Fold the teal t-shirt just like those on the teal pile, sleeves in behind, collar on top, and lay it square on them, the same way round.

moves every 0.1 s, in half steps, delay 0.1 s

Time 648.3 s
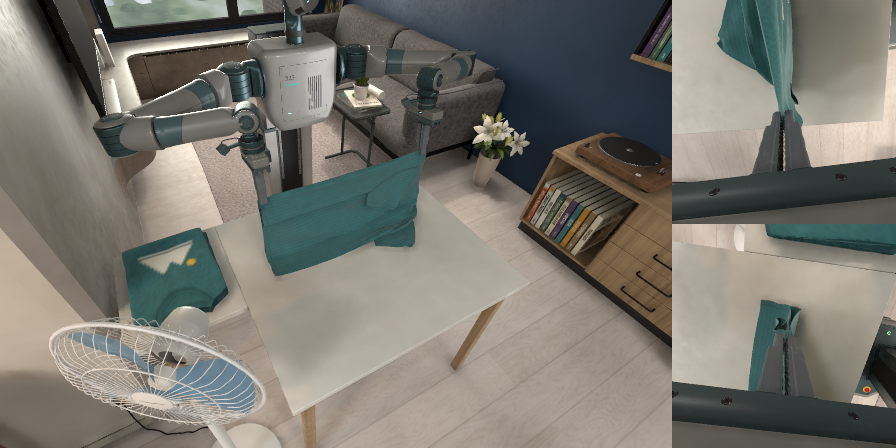C544 R452682463507599488453514587004e363626464 L589682537507599487452515587004e631626616

L501498502
hold
hold
hold
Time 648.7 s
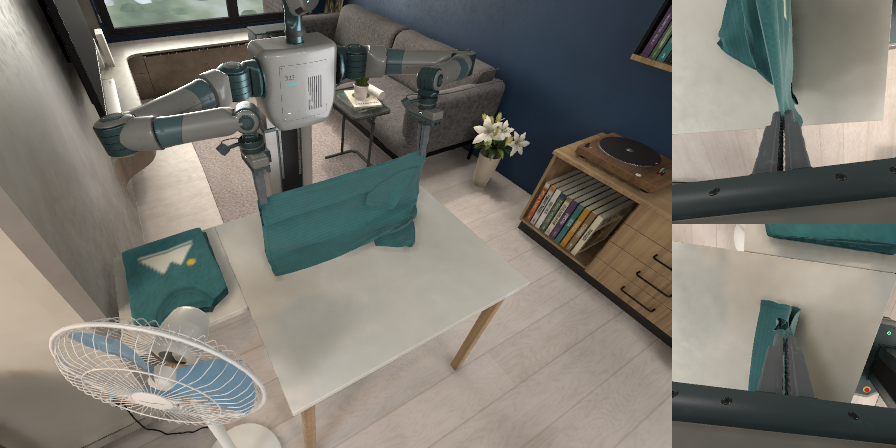C544 R452682463507599488453514587004e363626464 L589682537507599487452515587004e631626616

hold
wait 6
R503480492497500499500 L504478491498500496500
R510460479494500496500 L511458481495500496500
R514444470491500496500 L515442472493500495500e501476484
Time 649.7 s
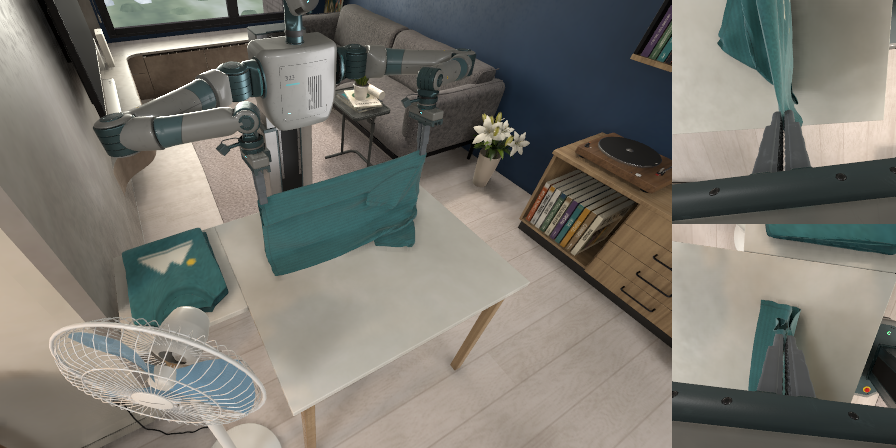C544 R452682462507599487453514587004e363626464 L589682537507599487452515587004e631625616

R516438465489500496500 L518438469491500496500e500474487
R518436464489500496500 L519438466491500496500e498470483
R518436464489500496500e516474492 L520436465490500494500e499472480
R519436463490500494500e517470494 L519436463490500494500
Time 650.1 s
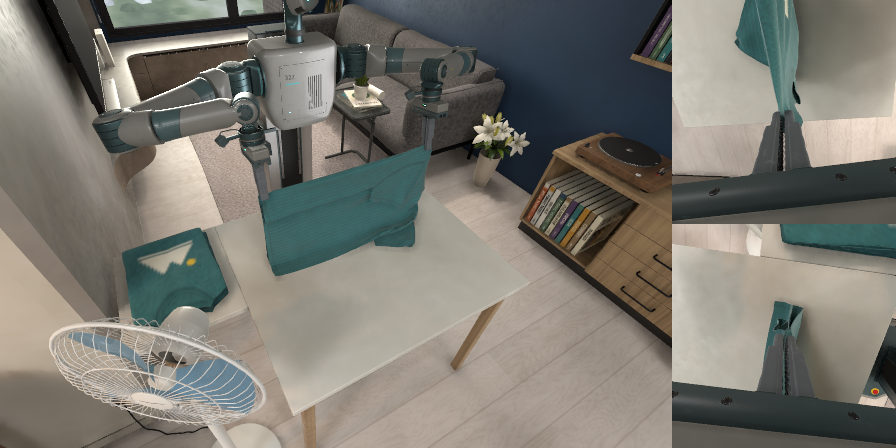C544 R454673457509598483453520586004e365623463 L592673532510598483453520586004e631621614

R519436463490500494500 L521434462490500494500
R521438462490500494500 L521436462491500496500
R520436461491500496500 L520436461490500494500
R521436458491502496500 L522436460490500494500
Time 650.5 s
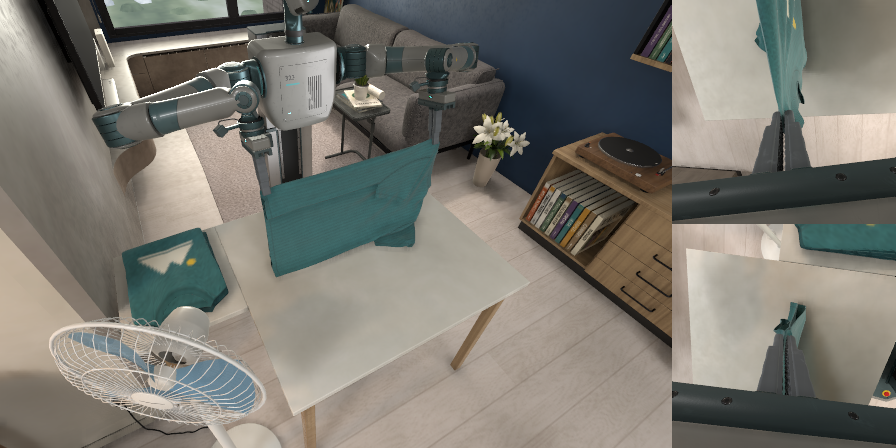C544 R458663451513597478453525585004e367618462 L595663526512597478454526585004e631618611

R521434458489502496500 L522436460490500494500
R521434458488500495500 L524432459490500494500
R523432457488500495500 L524432459490500494500
R523430457490500494500 L523428457490500494500
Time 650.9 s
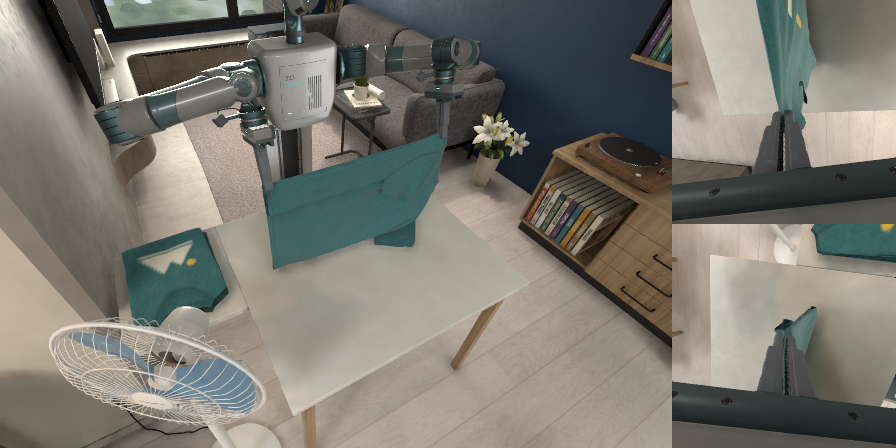C544 R461653444515595473455531584004e371614460 L599653519515595473454531583004e631614607

R524426454490500494500 L524426454490500494500
R525424452488500495500 L526424453490500494500
R526424451489500496500 L527424452490500494500
R526424451489500496500 L527424452490500494500
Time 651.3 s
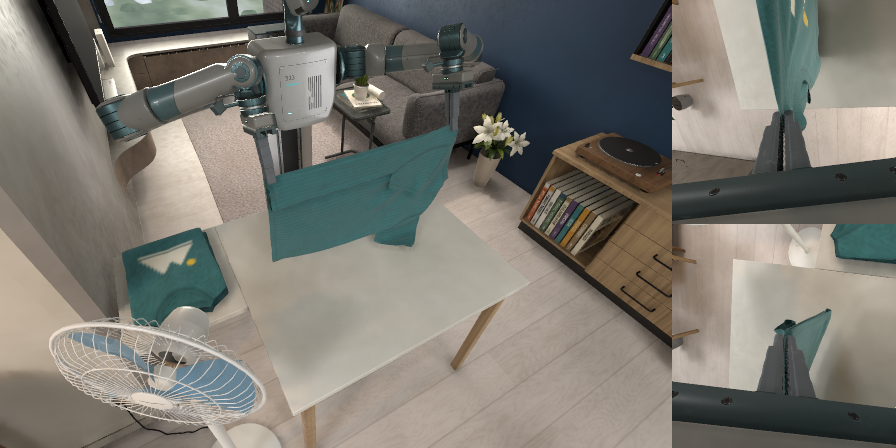C544 R465642437518593468455536582004e374611459 L603642512518593468456536582004e630610602

R526424451488500495500e534466492 L526424451490500494500e489466465
R526426451488500495500 L526426451490500494500
R526430449488502495500 L527430448490500494500
R526436449490500494500 L527434448490500494500
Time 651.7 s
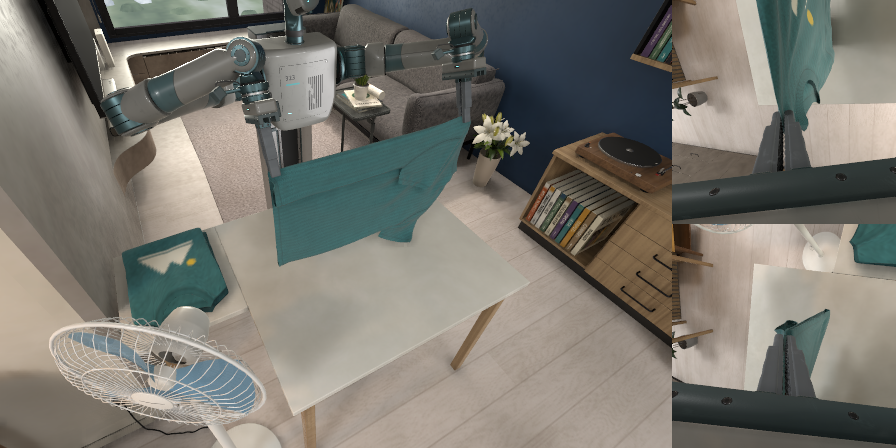C544 R470631428520591464456541580004e380605457 L608631503520591464457541580004e628605597

R527442448491500496500 L527442448490500494500
R527448448491500496500 L528448450490500494500
R527456448491500496500 L528456450491500496500
R526462451491500496500 L528462450491498496500
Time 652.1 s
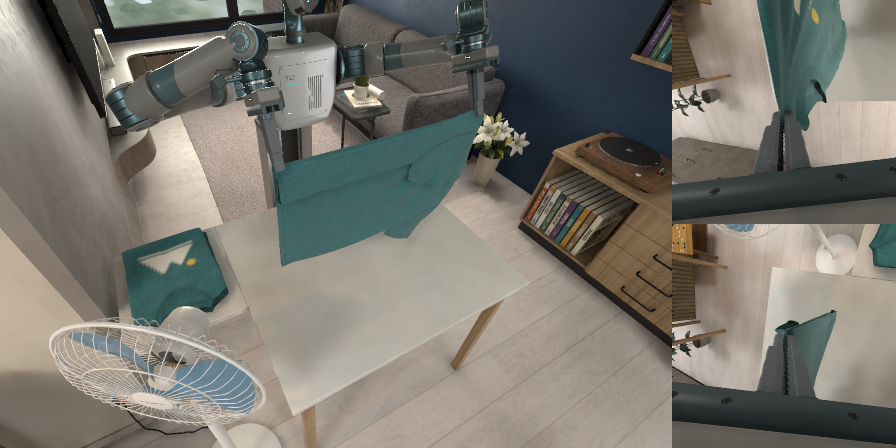C544 R475621420522589460457546578004e385602456 L612621495522589460458546578004e626601591

R526468451491502496500 L528468450491498496500
R526472451491500496500 L526472451491500496500
R526474449491500496500 L527474452493500495500
R526476449491500496500 L526476451493500495500
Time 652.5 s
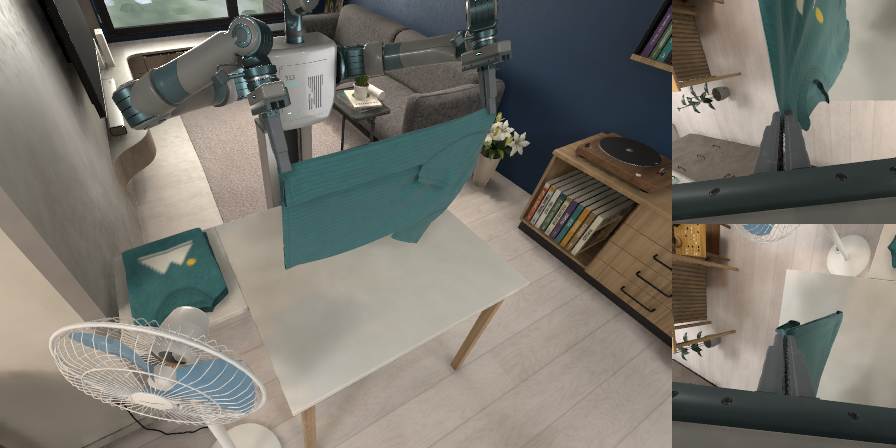C544 R479616412524587456459550576004e390600455 L617616486524587456458550576004e625599586

R527476448491500496500 L526476451493500495500
R526478449492502497500 L528478450493500495500e486488469
R526478451492500497500 L528480450493500495500
R528480450492500497500 L528480450493500495500
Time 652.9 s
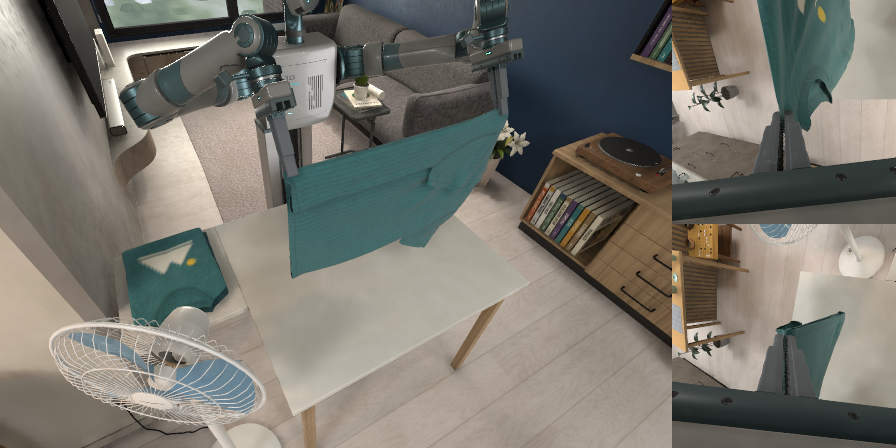C544 R484613403526585453459553574004e395599454 L621613478525585453460553575004e623598581

R528482450494500496500 L528482450494500496500
R527486448494502496500 L528484450494500496500
R527488448494502496500 L528486450494498496500
R527490448494500496500 L527488448494498496500
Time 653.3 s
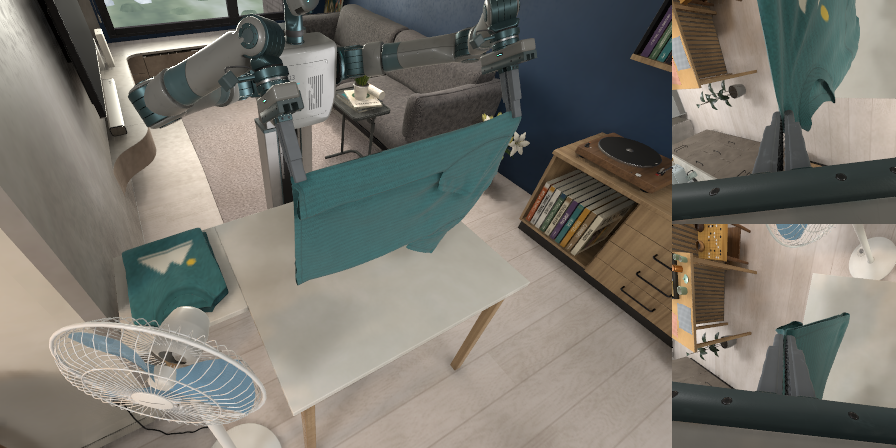C544 R488610395527583451460556573004e401597453 L626610470527583451461556573004e621596576

R525492452492500497500 L526492451494500496500
R516494465495500498500 L519494466
R509496482 L512496483496500497500
L503496496
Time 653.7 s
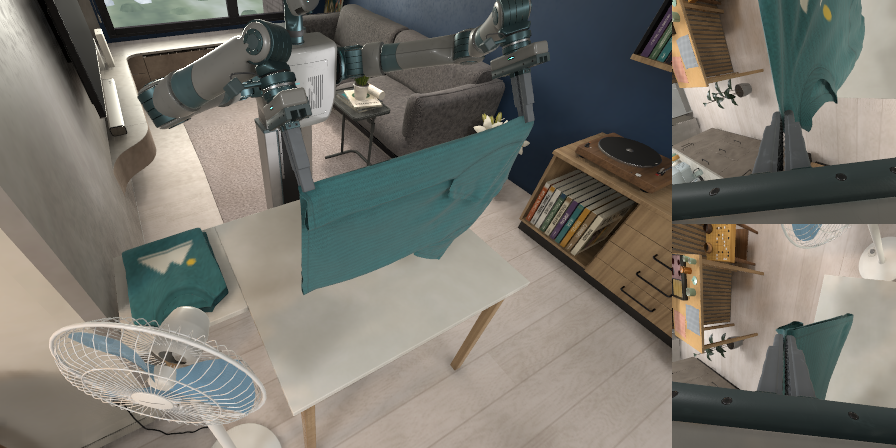C544 R493609387528581449461558571004e407597453 L630609461528581449461558571004e618596570

hold
hold
hold
hold
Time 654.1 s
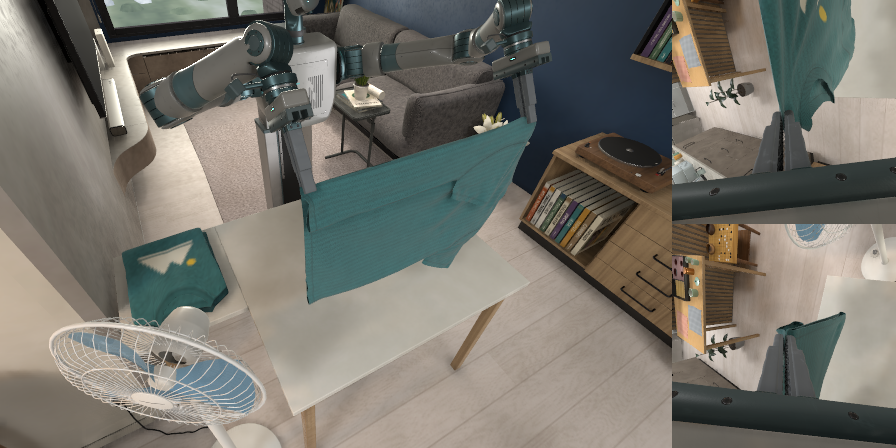C544 R493609386528581448461559571004e407597453 L631609461529581448462559571004e618596570

hold
hold
hold
hold
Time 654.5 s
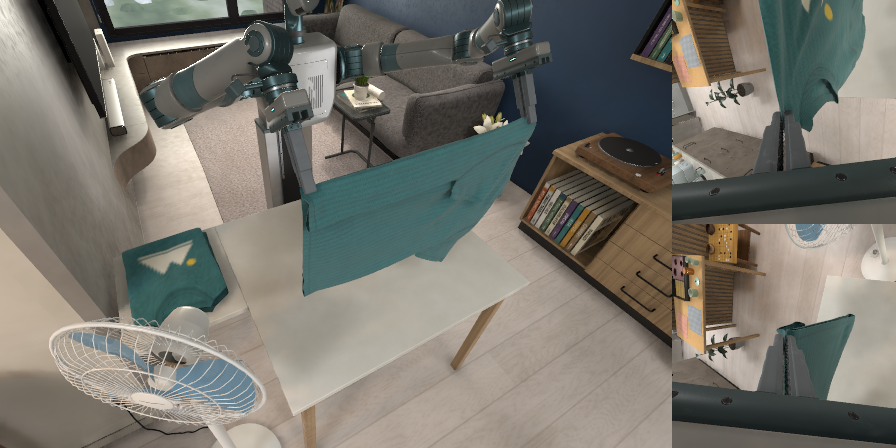C544 R493609386528581448461559571004e407597453 L631609461528581448462559571004e618596570

hold
hold
hold
hold
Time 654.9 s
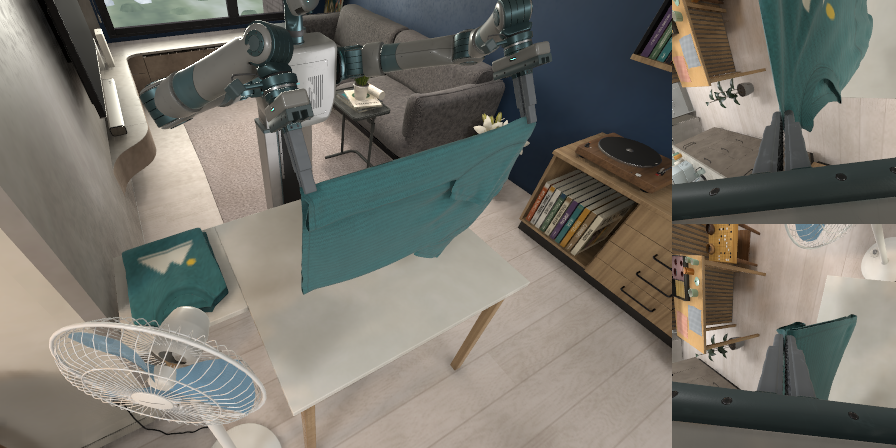C544 R493609386528581448461559571004e407597453 L631609461528581448462559571004e618596570

hold
hold
hold
hold
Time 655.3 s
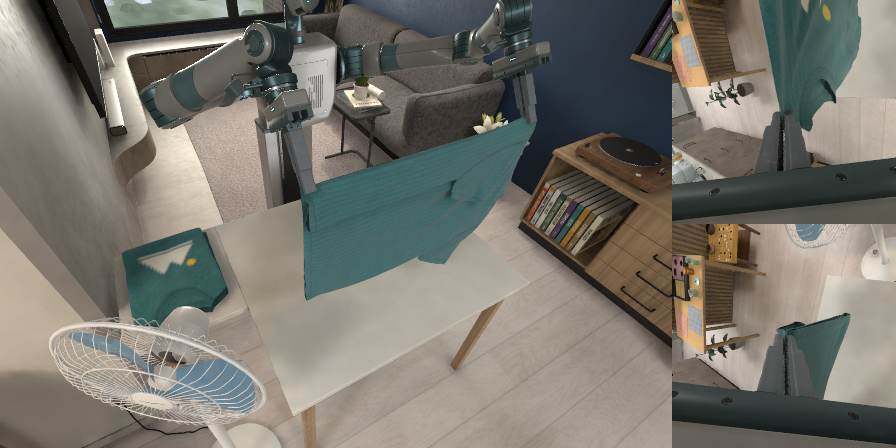C544 R493609386528581448461559571004e407597453 L631609461528581448462559571004e618596570

hold
hold
hold
hold
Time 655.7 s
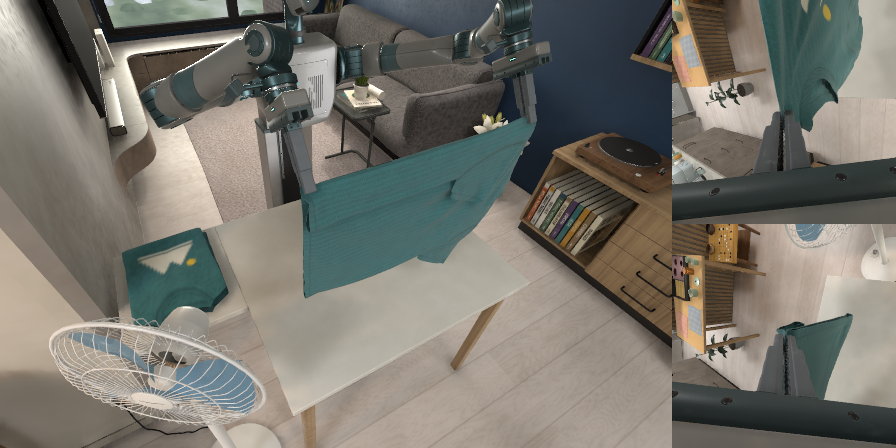C544 R493609386528581448461559571004e407597453 L631609461528581448462559571004e618596570

hold
hold
hold
hold
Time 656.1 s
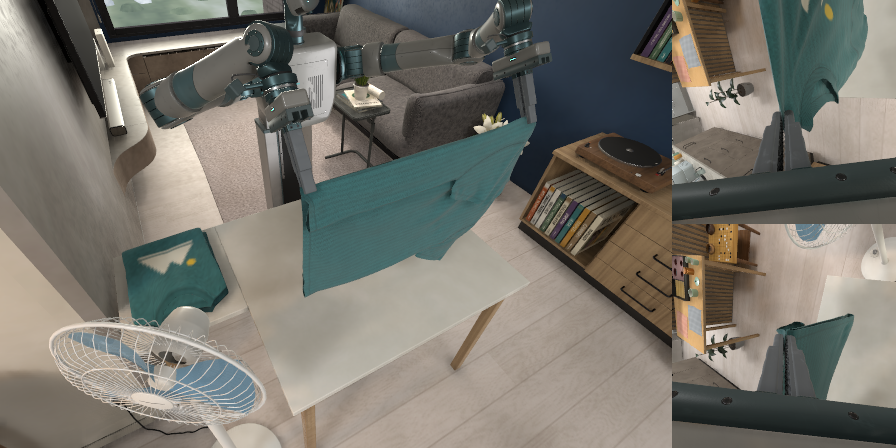C544 R493609386528581448461559571004e407597453 L631609461528581448462559571004e618596570

hold
hold
hold
hold
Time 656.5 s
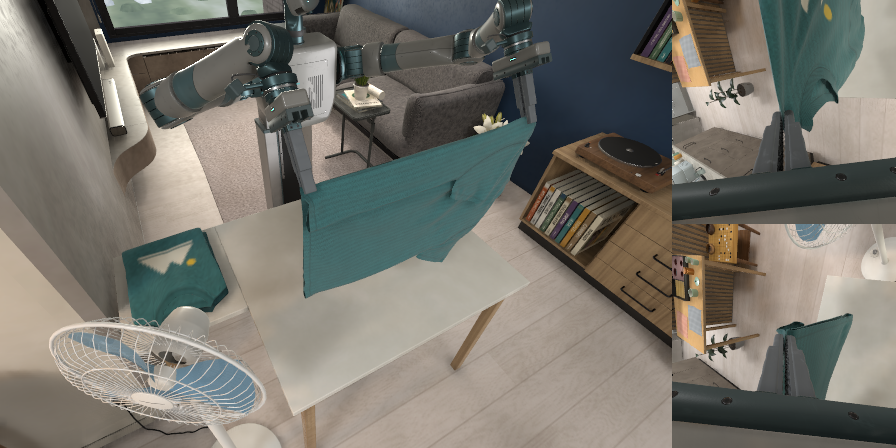C544 R493609386528581448461559571004e407597453 L631609461528581448462559571004e618596570

hold
hold
R497518504 L497518504500500500500
R497538504501500502500 L497538504
R496554505 L498554505503500501500
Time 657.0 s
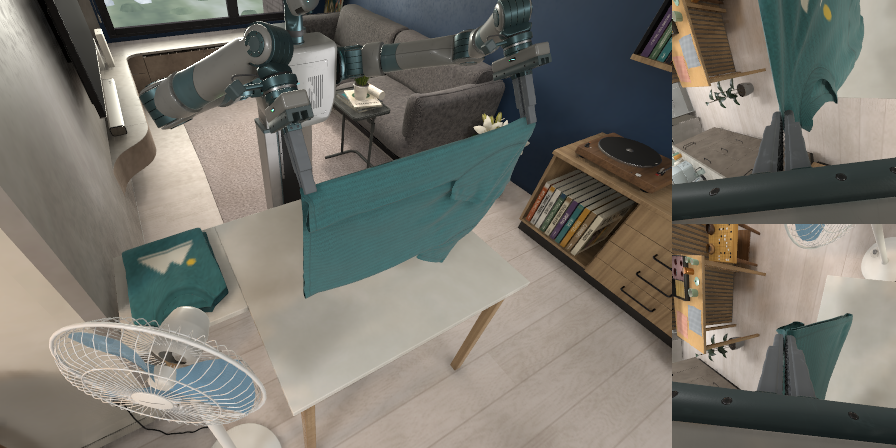C544 R493610386528581448461559571004e407597453 L631610461528581448461559571004e618596570

R496558505503500501500 L498556505
R494554510503500501500 L496554509504500503500
R492548515503500501500 L492550515e511522508
R488544524504500503500 L488544524503500501500
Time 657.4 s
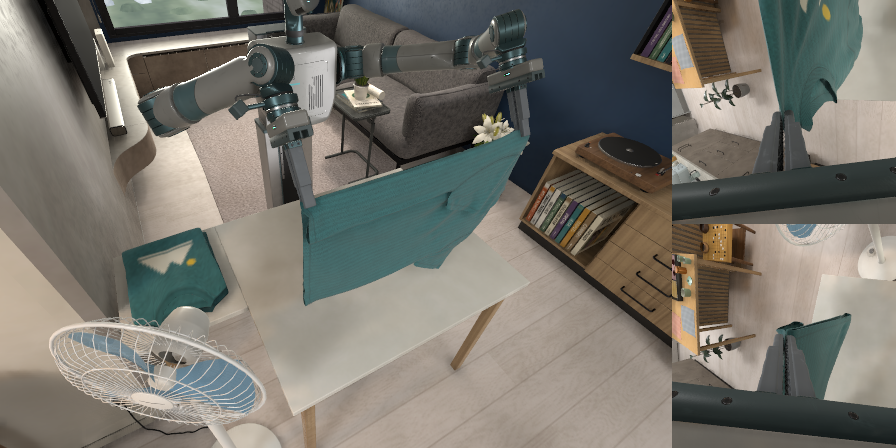C544 R493620386528582449461558572004e405602452 L631619461528582449461558572004e620601571

R482540531 L482540531503500501500
R478538536504500503500 L481538537504500503500
R477538539505500502500 L478536540
R476536541505500502500 L477534543506500504500
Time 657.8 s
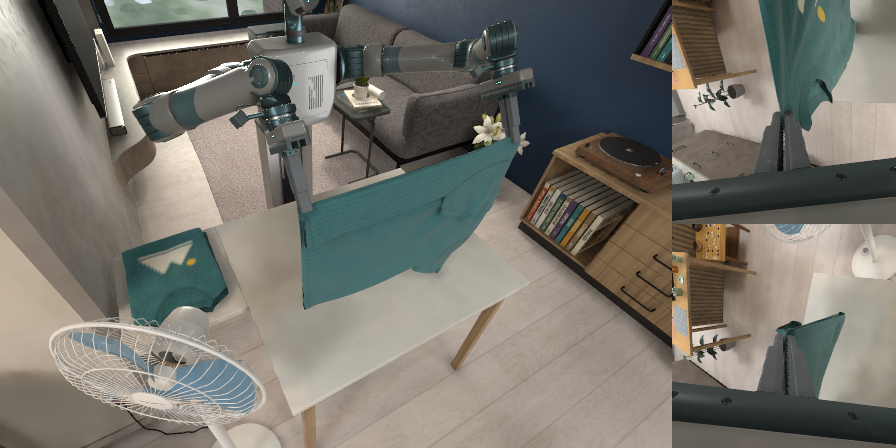C544 R491626391527583450460556573004e401606451 L628626466527583451461556573004e623605576

R475532544505500502500e475508504 L476532546
R474530547506500504500 L475530548506500504500
R472528550506500504500 L473528552506500504500
R470526556507500505500 L470526556507500505500
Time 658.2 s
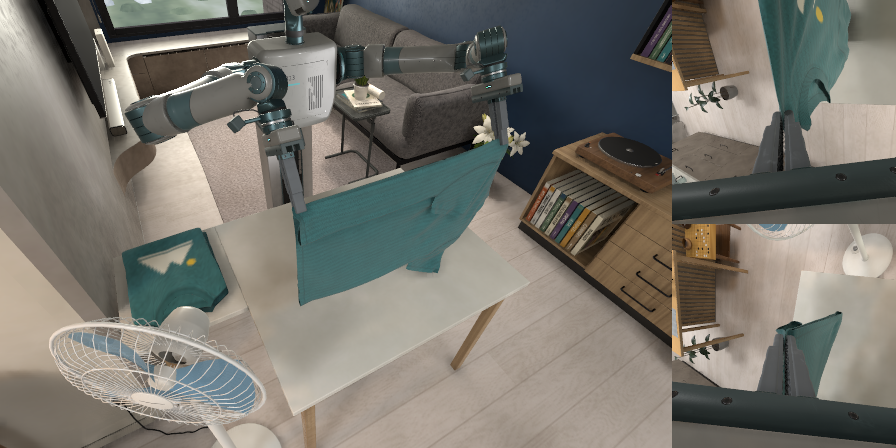C544 R487632397525585453460553574004e395608452 L625632473526584453460554574004e625608580

R467526559509500504500 L468526557509500504500
R466526560509500504500 L467526559509500504500e509506527
R466526560509500504500 L468526561509500504500e509504531
R466526562509500504500 L466526562509500504500
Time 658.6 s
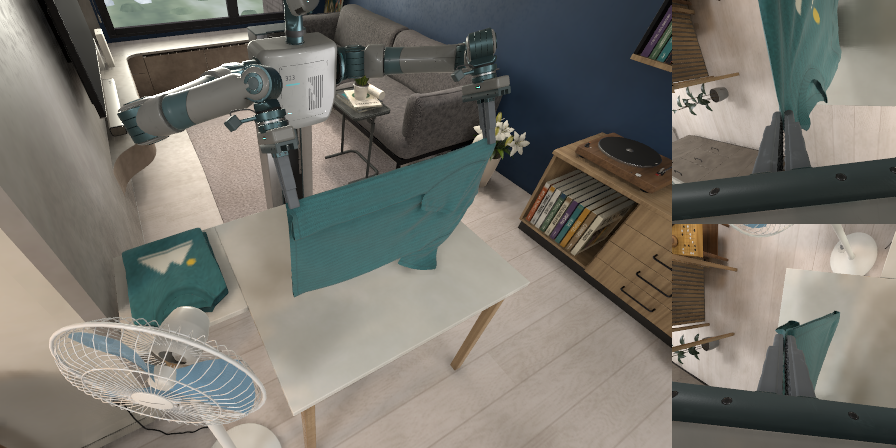C544 R482636406524587456458550576004e390609453 L620636481524587457459550576004e627610585

R465528563509500504500 L467526564509500504500
R466528562509500504500 L466528562509500504500
R466530562509500504500 L466530562509500504500
R467530559510500506500 L467532559509500504500
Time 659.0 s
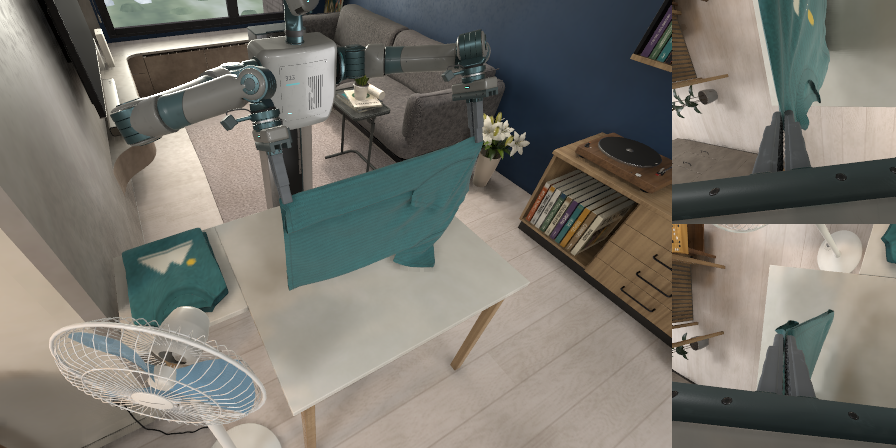C544 R477641416522589460457545578004e384611455 L615641491522589460457545578004e628610591

R467532559510500506500 L468532561509500504500
R467534559510500506500 L468534561509500504500
R466536560509500504500 L468534561510500506500
R466538562509500504500 L466536560510500506500
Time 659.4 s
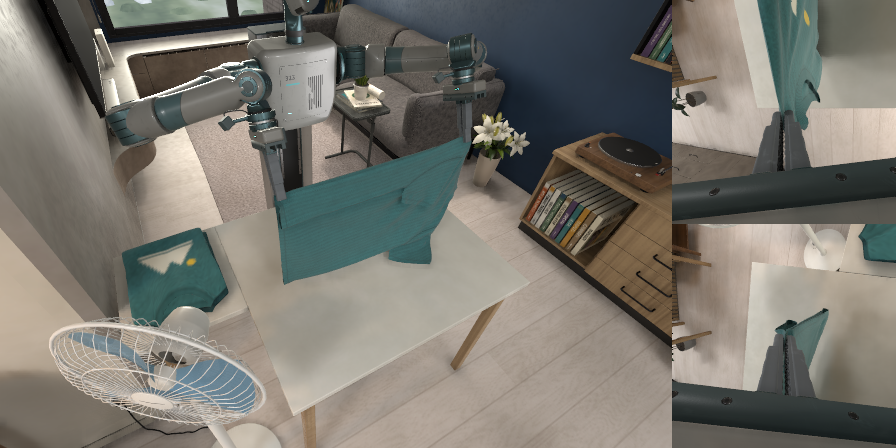C544 R472647425519592465456540580004e380613456 L610647500520591464456541580004e629613596

R466538560507500505500 L466538562510500506500
R466538560510500506500 L468538561509500504500
R467538559510500506500 L468540561509500504500e504510529
R467540559510500506500 L469540558509500504500e503506528
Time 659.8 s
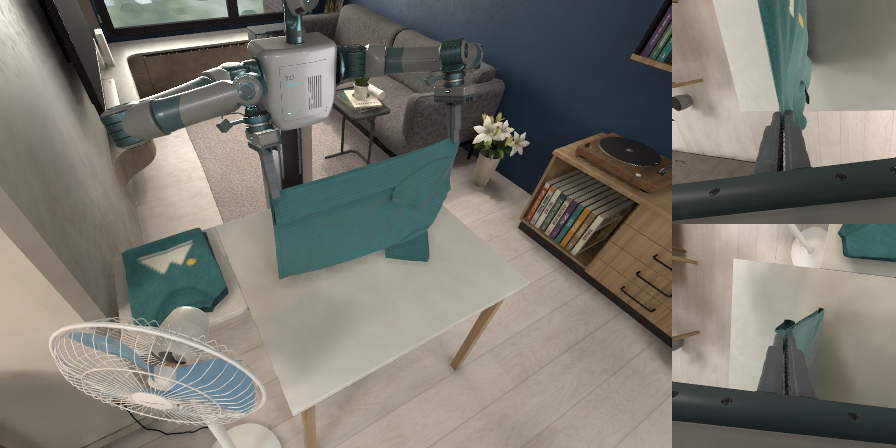C544 R467653434517593469455536582004e375615458 L604653509517593469455536582004e630615602

R468540557509500504500 L470540556509500504500e503512523
R469540554509500504500 L471540553510500506500e503512523
R472540550509500504500 L472540550510500506500
R474540547509500504500 L475540548509500504500
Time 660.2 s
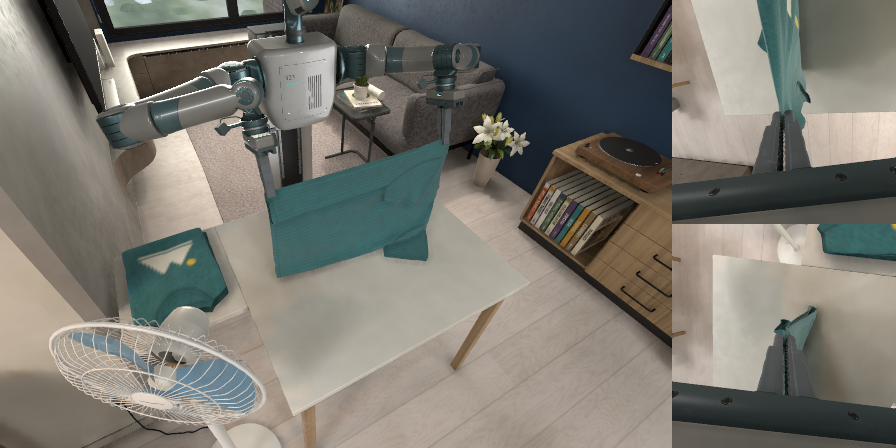C544 R462660443515595473454531584004e371618460 L600660518515595473454531584004e631617607

R475538544509500504500 L476538546509500504500
R477538543509500504500 L475538544509500504500
R477540543507500505500e488510506 L476538541509500504500
R476540541507500505500e486508507 L478540540509500504500
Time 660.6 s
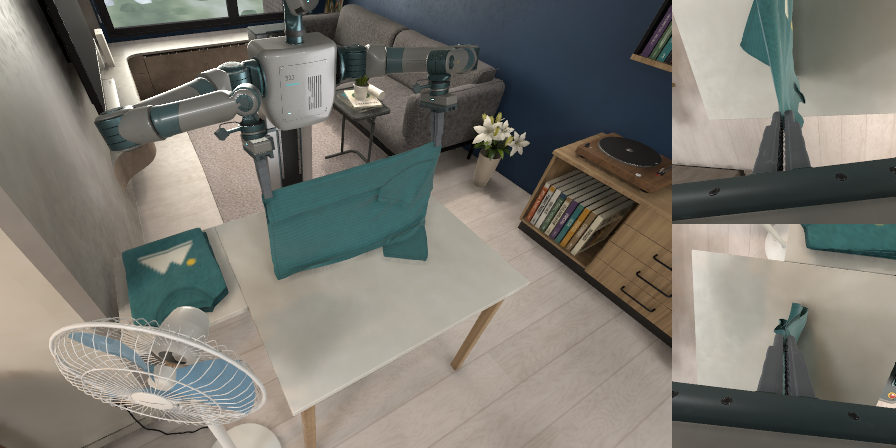C544 R459666450513597478454526585004e368620461 L596666525513597478454526585004e631619610

R477540539507500505500 L480540539507500505500
R479538538509500504500 L480540539507500505500
R481540537509500504500 L481540537507500505500
R481540534509500504500 L481540534508500503500
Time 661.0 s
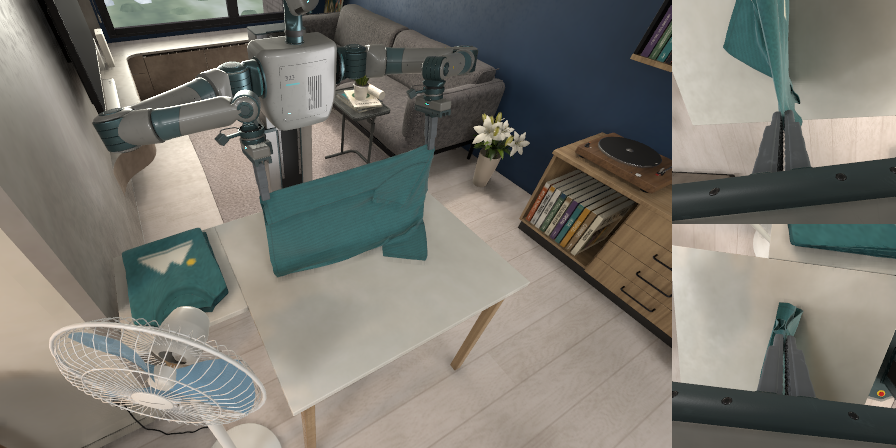C544 R455673456510598481453521586004e365622462 L593673531510598482453521586004e631621613

R481542534507500505500 L483540533508500503500
R482540531507500505500 L482540531508500503500
R483538529506500504500 L484538531506500504500
R488526520 L489528522
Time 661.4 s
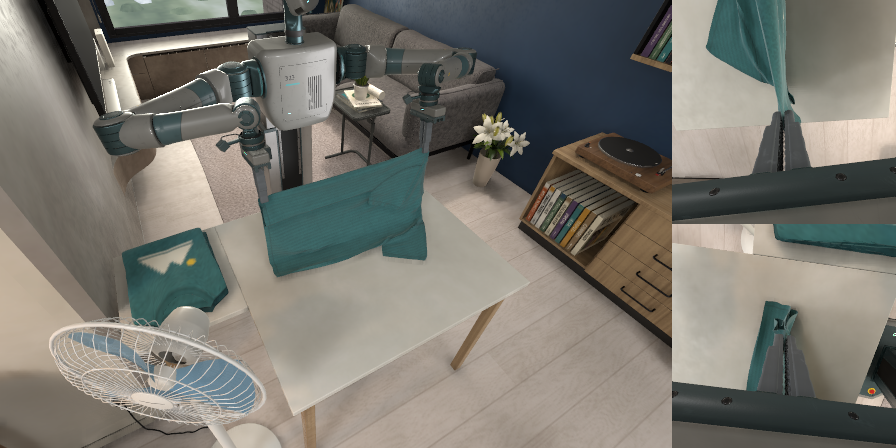C544 R453680461508599486453516586004e364625463 L590679536509599486453517587004e631624615

R493514513 L493516513504500503500
R496504506
hold
hold
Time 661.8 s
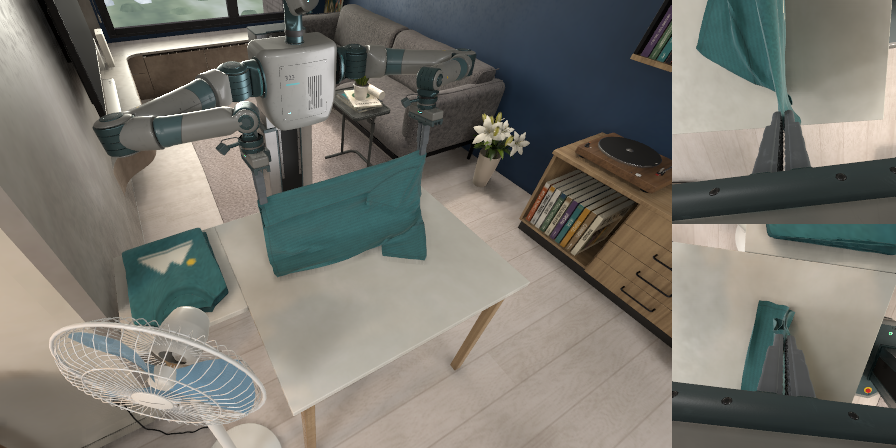C544 R452682463507599487453515587004e363626464 L589682537507599487453515587004e631625616

hold
hold
hold
hold
